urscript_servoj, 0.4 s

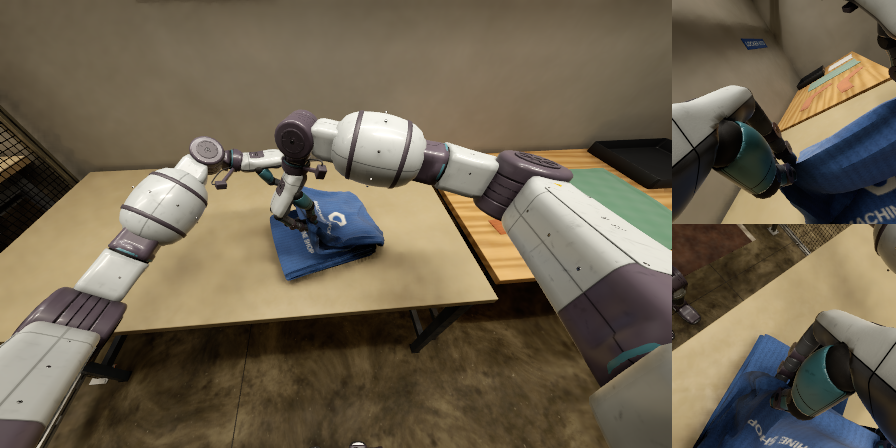R joints 94 25 -79 101 84 -86 -32, 613 39 198, 11 -40 -91, -26 88 -41, 3, tips 22 41 154, 29 65 154, 7 63 155. L joints 64 34 -35 84 101 -61 -55, 792 88 207, 14 -48 -87, -24 83 -50, 0, tips 21 -42 153, 30 -61 155, 4 -59 154. Torso joints 505. Base. Head -5 48. Camera 178 -7 672, 67 -6 -74, -9 -100 0
servoj([1.6453, 0.4335, -1.3742, 1.7610, 1.4716, -1.5095, -0.5569]) # right
rq_move(248) # right
set_thumb([0.022, 0.041, 0.154]) # right
set_index([0.029, 0.065, 0.154]) # right
set_middle([0.007, 0.063, 0.155]) # right
servoj([1.1130, 0.5930, -0.6165, 1.4726, 1.7588, -1.0620, -0.9551]) # left
rq_move(255) # left
set_thumb([0.021, -0.042, 0.153]) # left
set_index([0.030, -0.061, 0.155]) # left
set_middle([0.004, -0.059, 0.154]) # left
set_torso([0.505])
set_base([0.000, 0.000, 0.0000])
set_head([-0.0868, 0.8372])

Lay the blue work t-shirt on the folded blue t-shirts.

servoj([1.6345, 0.3544, -1.4347, 1.7313, 1.3935, -1.5232, -0.5070]) # right
rq_move(255) # right
set_thumb([0.026, 0.079, 0.138]) # right
set_index([0.029, 0.045, 0.144]) # right
set_middle([0.007, 0.051, 0.148]) # right
servoj([1.0301, 0.6029, -0.5529, 1.4412, 1.8341, -1.0666, -1.0788]) # left
set_thumb([0.026, -0.075, 0.139]) # left
set_index([0.028, -0.039, 0.144]) # left
set_middle([0.007, -0.050, 0.149]) # left
